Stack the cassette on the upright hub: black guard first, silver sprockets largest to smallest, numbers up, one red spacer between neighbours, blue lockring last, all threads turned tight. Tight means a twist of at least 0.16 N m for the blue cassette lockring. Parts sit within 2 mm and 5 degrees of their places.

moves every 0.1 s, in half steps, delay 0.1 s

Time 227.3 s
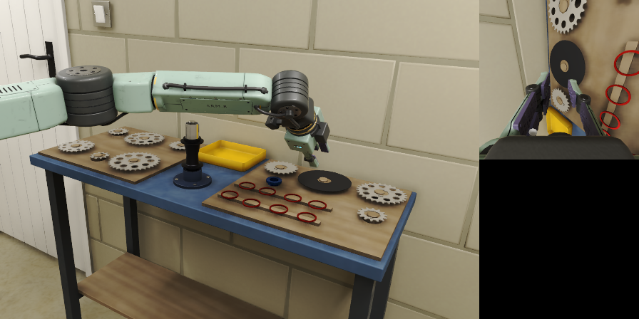C520 R547577471538567564466574443025e433536431

R502558504
R500542502
R500522502
R500508500
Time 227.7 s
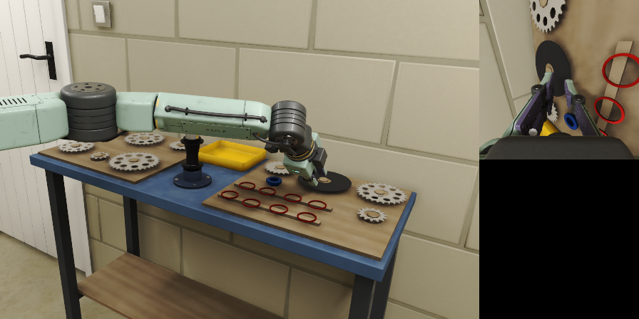C520 R547589472538567564465574443018e434543431

hold
hold
R500518502
R500534502
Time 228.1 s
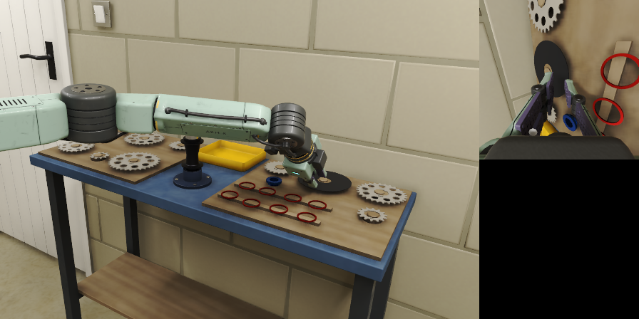C520 R547589472538567564465574443018e434544431

R502532504
R505516506
R510504515
R514502521502500498500e514496483
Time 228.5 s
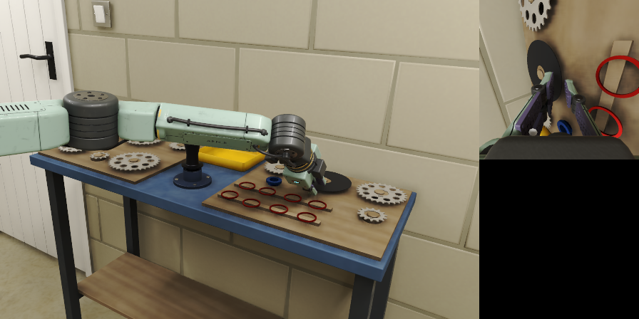C520 R548595473538567564465574443018e434547430

R510500515515498492500e500498496
R503498506527500485500
R500500500532500481500
R500500504532500479500
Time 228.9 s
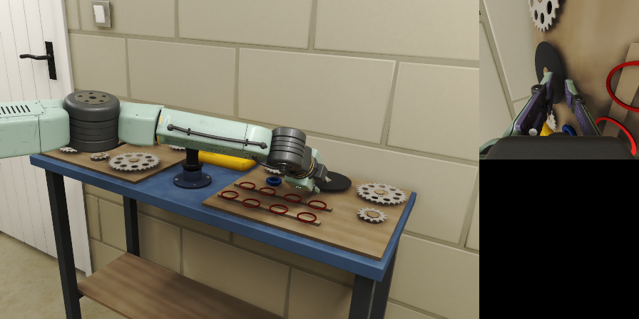C520 R550594476542555572471583453018e435547430

R507502507523500486500
R510500517511500493500
R510494515513500493500
R505490508517502488482
